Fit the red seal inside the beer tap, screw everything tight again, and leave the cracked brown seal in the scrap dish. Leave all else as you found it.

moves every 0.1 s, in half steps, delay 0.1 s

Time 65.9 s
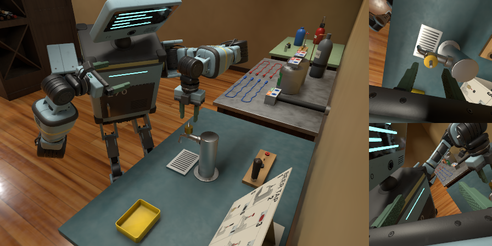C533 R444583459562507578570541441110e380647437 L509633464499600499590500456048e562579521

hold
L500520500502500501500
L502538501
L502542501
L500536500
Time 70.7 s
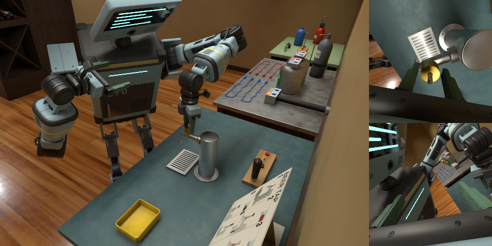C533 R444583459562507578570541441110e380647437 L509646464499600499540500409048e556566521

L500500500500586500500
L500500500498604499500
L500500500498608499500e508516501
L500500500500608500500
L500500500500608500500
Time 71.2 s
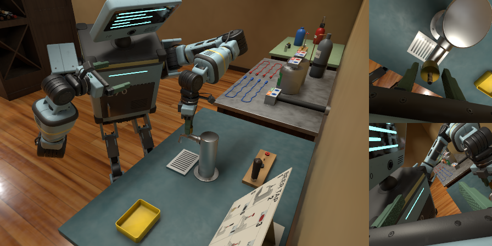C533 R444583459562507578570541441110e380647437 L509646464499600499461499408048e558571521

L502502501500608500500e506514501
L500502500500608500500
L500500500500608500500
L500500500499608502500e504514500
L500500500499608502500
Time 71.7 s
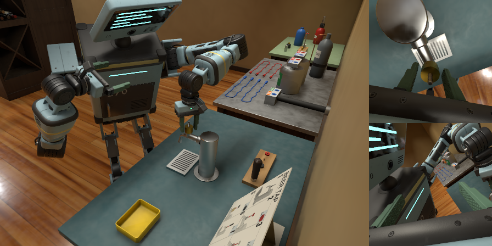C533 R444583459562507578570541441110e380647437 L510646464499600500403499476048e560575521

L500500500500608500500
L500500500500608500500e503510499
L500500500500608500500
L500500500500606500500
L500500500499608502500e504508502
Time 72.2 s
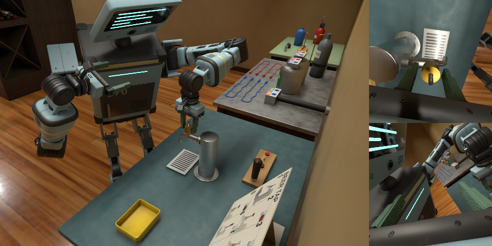C533 R444583459562507578570541441110e380647437 L509646464499600500436499577048e561579520

L500500500499608502500
L500500500498608499500
L500500500500608500500
L500500500500608500500e501508498
L500500500500606500500
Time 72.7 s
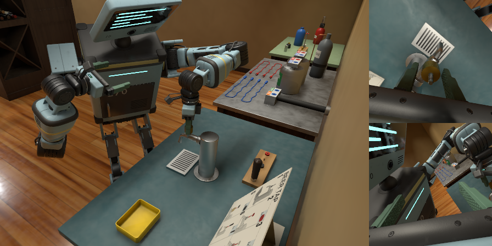C533 R444583459562507578570541441110e380647437 L509646464499600500523501597048e562582521

L500500500500608500500e504508502
L500500500500608500500
L500500500500606500500e504508502
L500500500500608500500
L500500500500600500473e504508502
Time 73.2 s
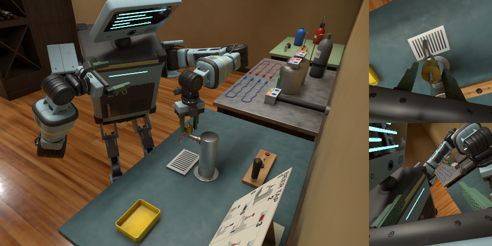C533 R444583459562507578570541441110e380647437 L510646464499600500595501531048e562584520

L500500500500564500500
L500500500500524500500
L500502500500506500500
hold
hold
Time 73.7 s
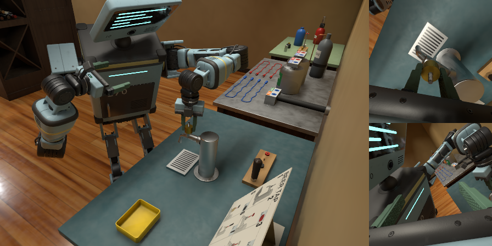C533 R444583459562507578570541441110e380647437 L510646464499600500598501482033e563585520

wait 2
L500502500500454500500
L500502500500408500500e499492502
L500502500500392500500
L500502500500390500500e497486501
L500502500500390500500
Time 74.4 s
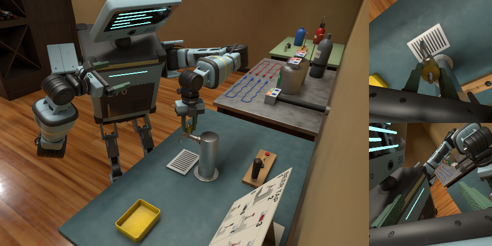C533 R444583459562507578570541441110e380647437 L510646464499600499594501534033e562584520

L498502499500390500500
L498502499502392501500e496490498
L498502499502392501500
L498502499500392500500
L498502499500392500500e496486500
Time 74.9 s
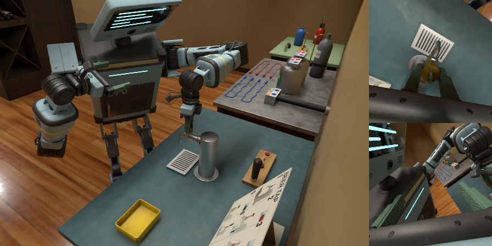C533 R444583459562507578570541441110e380647437 L510646464498600500519501598033e562581521

L498502499500392500500
L499502497500392500500
L499502497502392501500e495486498
L499502497502392501500
L499502497500392500500
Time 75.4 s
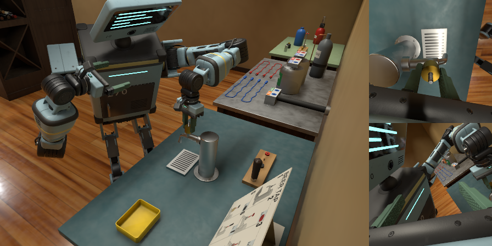C533 R444583459562507578570541441110e380647437 L510646464499600499426499567033e561578521

L499502497502392501500e493486497
L499502497502392501500
L499502497500392500500
L499502497500392500500
L501502498502392501500e492482499
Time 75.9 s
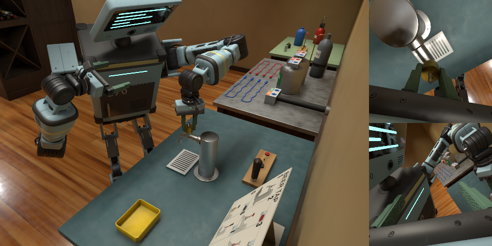C533 R444583459562507578570541441110e380647437 L509646464499600499404499472033e560574521

L501502498502392501500
L501502498500392500500
L501502498500392500500
L501502498500392500500e490482498
L501502498500392500500
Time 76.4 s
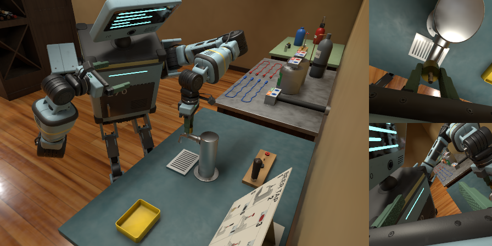C533 R444583459562507578570541441110e380647437 L509645464498600499474499403033e558570521

L501502498502398501515
L501502498502436501500e492484499
L501502498500484500500
L500498500500540500500
L499500502500586500500
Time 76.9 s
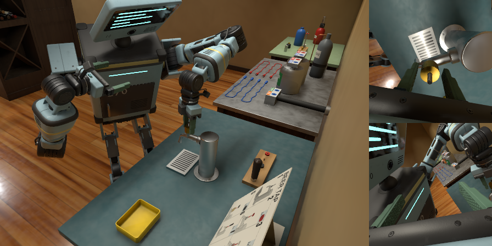C533 R444583459562507578570541441110e380647437 L510646464498600499541500409048e556566521

L502500501500606500500
L500500500500608500500e507518499
L501500498498606499500
L500500500498608499500e504512500
L500500500500608500500
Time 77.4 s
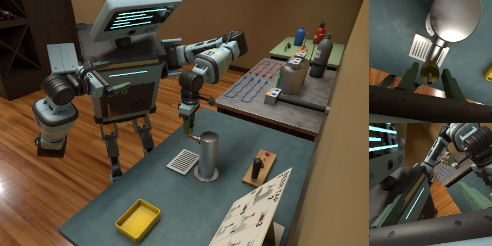C533 R444583459562507578570541441110e380647437 L510646464499600500452499412048e559571521

L500500500500608500500
L500500500500608500500e506514501
L500500500500606500500
L500500500500606500500
L500500500499608502500e503512499
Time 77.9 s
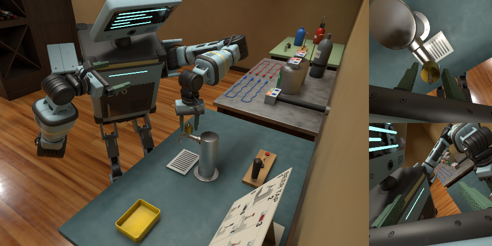C533 R444583459562507578570541441110e380647437 L510646464499600500400499496048e560575521

L500500500499608502500
L500500500500608500500
L500500500500608500500e503510499
L500502500500608500500
L500500500500608500500
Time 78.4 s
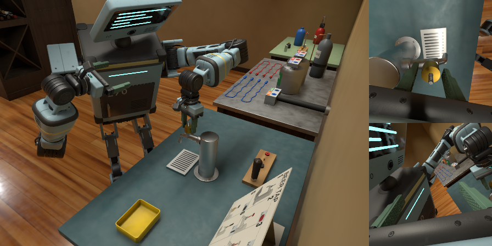C533 R444583459562507578570541441110e380647437 L510646464499600500445499583048e561579521

L500500500500606500500e501506498
L500500500499606502500
L498500499499608502500
L500502500500610500500e503510499
L500500500500608500500
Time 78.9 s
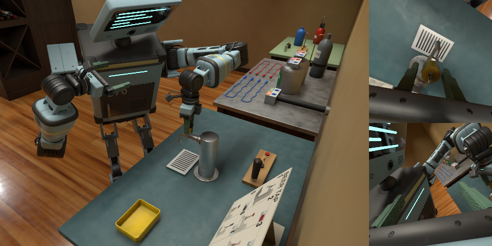C533 R444583459562507578570541441110e380647437 L509646464498600500542501591048e562582521

L500500500500608500500
L500502500500606500500e504508502
L500500500500606500500
L500498500500600500473
L500500500500564500500
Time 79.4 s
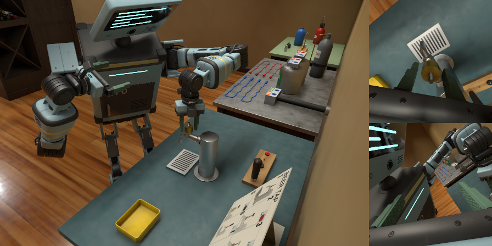C533 R444583459562507578570541441110e380647437 L509646464499600500599501512048e562585520

L500500500500526500500
L500500500
hold
hold
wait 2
L500500500500454500500e500488504
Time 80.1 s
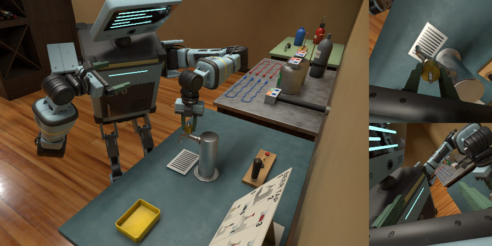C533 R444583459562507578570541441110e380647437 L509646464499600500598501482033e563586520

L500500500500408500500
L500500500500394500500
L500500500500392500500e497488501
L500500500500392500500
L498500499500392500500
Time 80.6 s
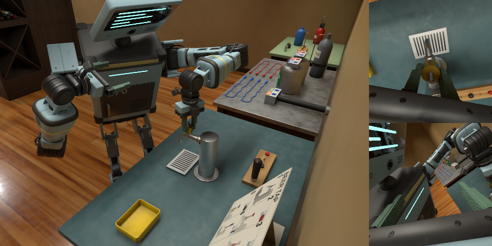C533 R444583459562507578570541441110e380647437 L510646464499600500578501562033e562583520

L498500499500392500500e497488501
L498500499500392500500
L498500499500392500500
L498500499500394500500e495488498
L498500499502392501500
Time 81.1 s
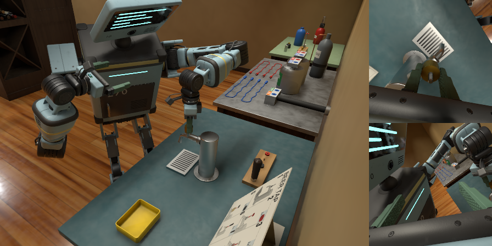C533 R444583459562507578570541441110e380647437 L510645464499600499487501599033e562581521

L498500499502392501500
L499500497502392501500e493484497
L499500497502392501500
L499500497500392500500
L499500497500392500500
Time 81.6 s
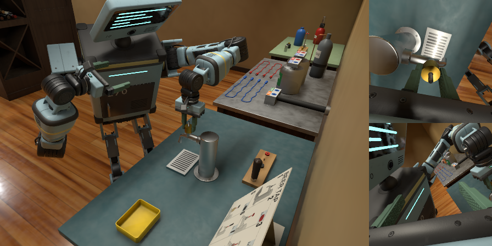C533 R444583459562507578570541441110e380647437 L510645464499600499405499532033e561577521

L499500497500392500500e493486497
L500500496502392501500
L500500496502392501500e492480499
L502500496500394500500
L502500496500392500500
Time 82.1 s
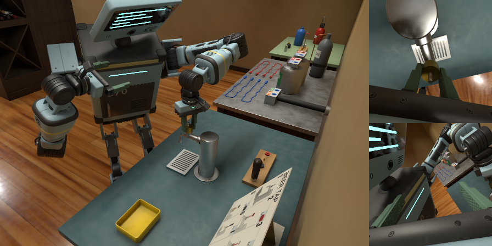C533 R444583459562507578570541441110e380647437 L509645464498600500417499444033e559573521

L502500496501392498500
L502500496501392498500e492482499
L501500498501392498500
L501500498501392498500e489476500
L503500499500398500515
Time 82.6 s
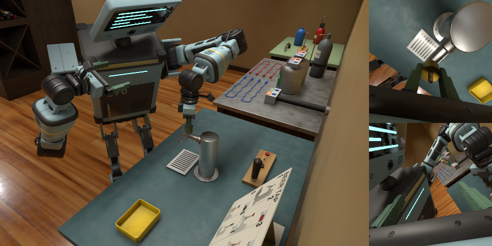C533 R444583459562507578570541441110e380647437 L509645464498600499505499400033e558569521

L503500499500436500500
L500500500503486499500
L500500500501542498500
L500500500500586500500
L500500500500604500500e508514501
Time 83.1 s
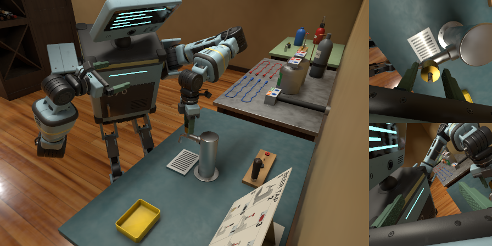C533 R444583459562507578570541441110e380647437 L509645464499600499520500402048e557567521

L500500500500608500500
L500500500500608500500
L500500500500608500500e505516498
L500500500499606502500
L500500500499608502500
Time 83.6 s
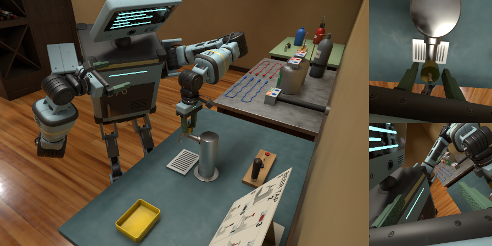C533 R444583459562507578570541441110e380647437 L509645464499600500427499432048e559572521

L500500500500608500500e504510500
L501500498498606499500
L500500500500606500500
L499502502500606500500e504514500
L500500500499608502500
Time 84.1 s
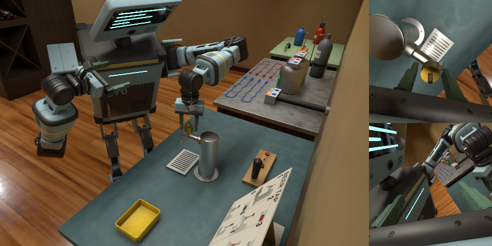C533 R444583459562507578570541441110e380647437 L509645464499600500403499526048e560576521

L500500500500608500500e503510499
L501500498500608500500
L500500500500608500500
L500500500499608502500e504510502
L500500500499608502500
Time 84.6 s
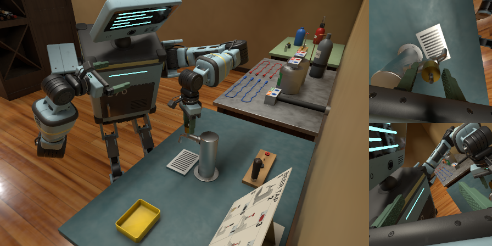C533 R444583459562507578570541441110e380647437 L510645464499600500472500596048e561580521

L500500500500608500500
L500502500500608500500e501508498
L500500500500606500500
L500500500498606499500
L500500500499608502500e504510502
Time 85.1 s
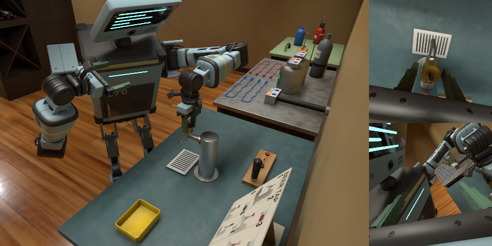C533 R444583459562507578570541441110e380647437 L509645464499600500567501574048e562582520

L500500500500608500500
L500500500500608500500e501508498
L500502500500600500473
L500500500500564500500
L500500500500524500500
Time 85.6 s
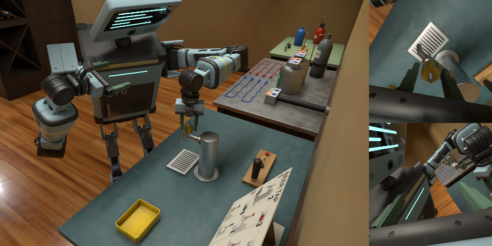C533 R444583459562507578570541441110e380647437 L509645464499600500599501488037e563585520

L500500500500506500500
hold
hold
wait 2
L500500500500454500500e499492502
L500500500500410500500
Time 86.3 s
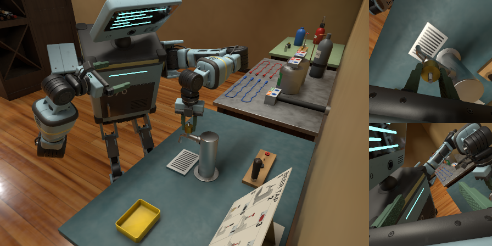C533 R444583459562507578570541441110e380647437 L510645464499600500599501487033e563586520

L500500500500394500500e497488501
L500500500500392500500
L500500500500392500500
L500500500500392500500e497488501
L498500499502392501500
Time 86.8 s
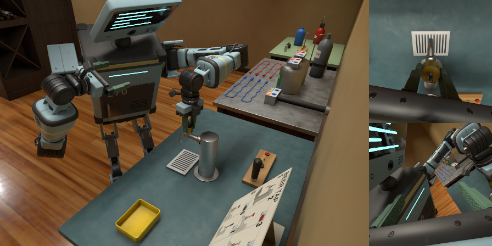C533 R444583459562507578570541441110e380647437 L510645464499600499564502577033e562583521

L498500499502392501500
L498500499500392500500e495486498
L498500499500392500500
L498500499502392501500
L498500499502392501500e495488498
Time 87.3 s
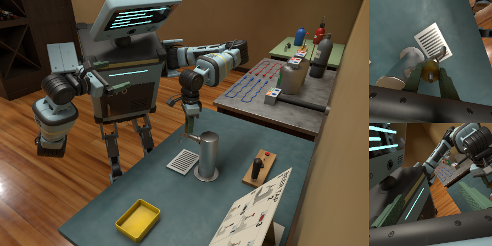C533 R444583459562507578570541441110e380647437 L510645464499600499458500591033e562580521

L499500497502394501500
L499500497502392501500
L499500497500392500500e496486500
L499500497500392500500
L499500497500392500500e494484499
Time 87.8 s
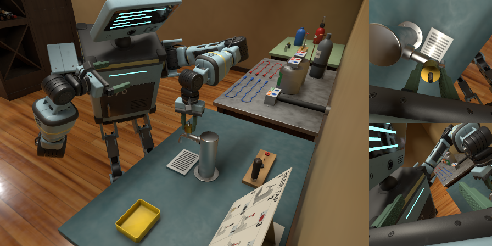C533 R444583459562507578570541441110e380647437 L510645464499600499403499522033e561577521

L499500497500392500500
L499500497502392501500
L501500498502392501500e492482499
L502500496500392500500
L502500496500392500500
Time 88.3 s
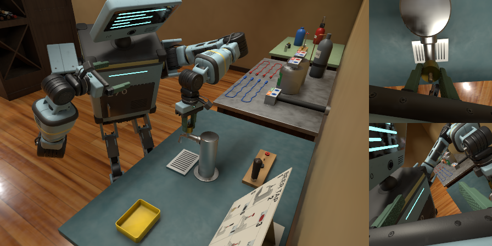C533 R444583459562507578570541441110e380647437 L509645464498600500430499428033e559573521

L501500498500392500500
L501500498501392498500e488478497
L501500498501392498500
L501500498500400500515
L503500499500436500500
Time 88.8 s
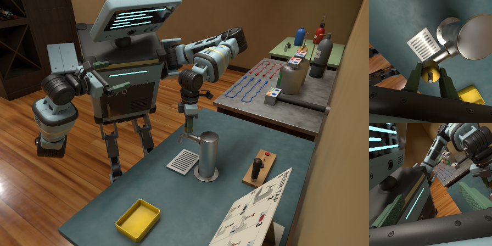C533 R444583459562507578570541441110e380647437 L509645464498600499533500406034e557567521

L503500499500484500500
L500500500500540500500e499502497
L500500500500586500500
L500500500500606500500
L500500500500608500500
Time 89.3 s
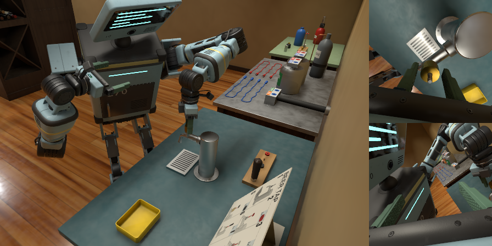C533 R444583459562507578570541441110e380647437 L510645464498600499501499400048e557568521

L500500500500608500500e506512501
L500500500500608500500
L498500499498608499500
L500500500498606499500e504512500
L500500500500608500500
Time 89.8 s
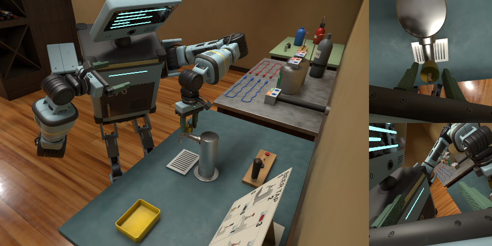C533 R444583459562507578570541441110e380647437 L509645464499600499415499447048e559573521

L500500500500608500500
L500500500500608500500e504512500
L500500500500608500500
L500500500500606500500
L500500500499608502500e505512502
